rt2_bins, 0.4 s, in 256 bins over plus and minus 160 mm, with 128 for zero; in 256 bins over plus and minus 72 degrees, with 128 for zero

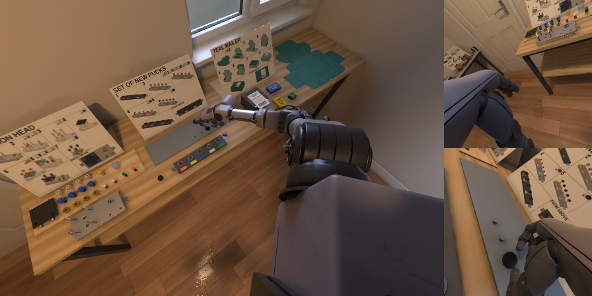R 391 -585 20, 0 0 -100, 100 0 0, 18, tips 15 23 108, 23 70 110, 5 43 74, -11 40 66, -27 37 59. L 320 310 187, 0 0 -100, -100 0 0, 96, tips 15 12 123, 26 -105 124, 5 -106 125, -16 -106 122, -40 -102 103. Base. Camera 176 -60 865, 11 -43 -89, -97 -25 0

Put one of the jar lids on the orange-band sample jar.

0 130 131 125 128 128 128 208 128 128 128 128 128 128 128 128 128 128 128 128 128 128 128 128 128 128 128 128 128 0 128 128 128 128 128 128 128 128 128 128 128 128 128 128 128 128 128 128
